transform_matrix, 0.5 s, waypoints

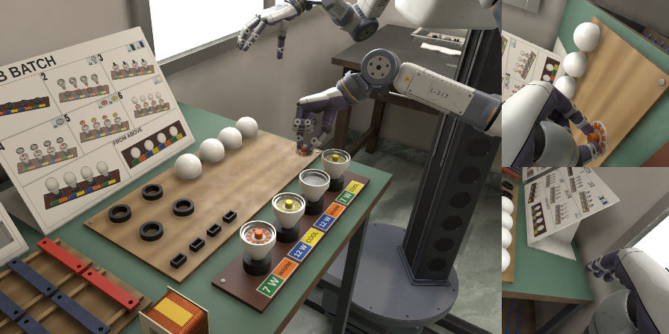R 465 -84 988, 30 16 -94, 83 44 34, 96, tips 15 -12 123, 21 106 124, 4 106 125, -13 107 122, -28 104 102. L 374 261 893, 30 38 -87, -78 62 0, 1, tips 15 -35 124, 16 -58 126, 6 -44 67, -10 -41 60, -21 -40 54. Base. Camera 489 1061 1358, 0 -84 -55, -100 -1 1
right matrix: -0.470 0.831 0.298 0.465 0.883 0.443 0.157 -0.084 -0.002 0.337 -0.942 0.988; gripper: 0.096; thumb: 0.015 -0.012 0.123; index: 0.021 0.106 0.124; middle: 0.004 0.106 0.125; ring: -0.013 0.107 0.122; little: -0.028 0.104 0.102
left matrix: -0.544 -0.782 0.303 0.374 -0.685 0.623 0.378 0.261 -0.485 -0.002 -0.874 0.893; gripper: 0.001; thumb: 0.015 -0.035 0.124; index: 0.016 -0.058 0.126; middle: 0.006 -0.044 0.067; ring: -0.010 -0.041 0.060; little: -0.021 -0.040 0.054
base: 0.000 0.000 0.000

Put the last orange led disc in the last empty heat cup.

right matrix: -0.470 0.831 0.299 0.464 0.883 0.443 0.156 -0.083 -0.003 0.337 -0.941 0.988
left matrix: -0.490 -0.828 0.272 0.383 -0.725 0.560 0.401 0.358 -0.484 -0.001 -0.875 0.938; gripper: 0.000; thumb: 0.016 -0.041 0.122; index: 0.017 -0.053 0.124; middle: 0.006 -0.044 0.066
